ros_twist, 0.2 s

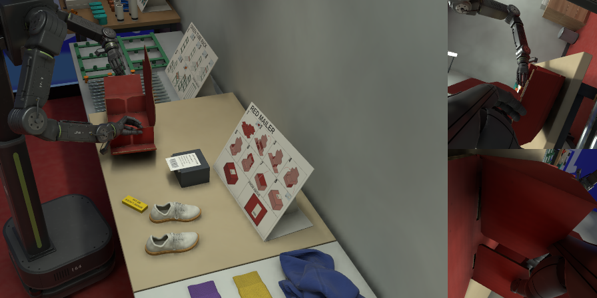R 333 -281 70, 87 -33 -37, 35 94 1, 0, tips 12 33 105, 18 44 106, 3 45 106, -10 35 101, -24 40 92. L 449 132 101, 18 -56 -81, 49 76 -42, 50, tips 12 -8 104, 17 -70 105, 4 -70 105, -10 -71 102, -23 -73 91. Base. Camera -369 -1810 1241, 47 64 -60, 82 -57 4

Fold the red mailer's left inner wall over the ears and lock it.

right_twist: {linear: {x: 0.000, y: 0.000, z: 0.000}, angular: {x: 0.00, y: 0.00, z: 0.00}}
right_gripper: {position: 0.000}
right_thumb: {thumb_x: 0.000, thumb_y: 0.000, thumb_z: 0.000}
right_index: {index_x: 0.000, index_y: 0.000, index_z: 0.000}
right_middle: {middle_x: 0.000, middle_y: 0.000, middle_z: 0.000}
right_ring: {ring_x: 0.000, ring_y: 0.000, ring_z: 0.000}
right_little: {little_x: 0.000, little_y: 0.000, little_z: 0.000}
left_twist: {linear: {x: -0.047, y: -0.140, z: -0.064}, angular: {x: -0.32, y: 0.39, z: -0.20}}
left_gripper: {position: 0.050}
left_thumb: {thumb_x: 0.000, thumb_y: 0.000, thumb_z: 0.000}
left_index: {index_x: 0.000, index_y: 0.000, index_z: 0.000}
left_middle: {middle_x: 0.000, middle_y: 0.000, middle_z: 0.000}
left_ring: {ring_x: 0.000, ring_y: 0.000, ring_z: 0.000}
left_little: {little_x: 0.000, little_y: 0.000, little_z: 0.000}
cmd_vel: {linear: {x: 0.000, y: 0.000}, angular: {z: 0.00}}
